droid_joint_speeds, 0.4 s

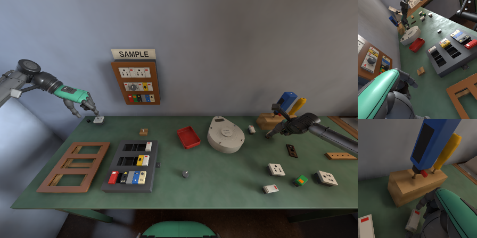R joints 32 70 -39 90 37 -56 86, 541 -497 41, 20 14 -97, 58 -81 0, 33, tips 15 13 124, 15 80 126, 7 43 74, -10 40 66, -21 39 59. L joints 71 54 -47 53 103 -99 -88, 534 411 175, -1 -1 -100, -9 100 -1, 43, tips 15 -7 125, 15 -87 126, 6 -44 74, -10 -40 66, -22 -39 59. Torso joints 259. Base. Head 0 38. Camera 134 0 536, 72 0 -70, 0 -100 0

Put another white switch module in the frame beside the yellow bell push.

[-0.01, -0.04, -0.01, -0.05, -0.03, 0.03, 0.00, 0.76, 0.000, 0.013, 0.000, 0.000, -0.016, 0.000, 0.000, 0.000, 0.000, 0.000, 0.000, 0.000, 0.000, 0.000, 0.000, 0.00, 0.00, 0.00, -0.01, 0.00, 0.00, 0.00, 0.55, 0.000, 0.000, 0.000, 0.000, 0.000, 0.000, 0.000, 0.000, 0.000, 0.000, 0.000, 0.000, 0.000, 0.000, 0.000, 0.000, 0.000, 0.000, 0.000, 0.00, 0.00]
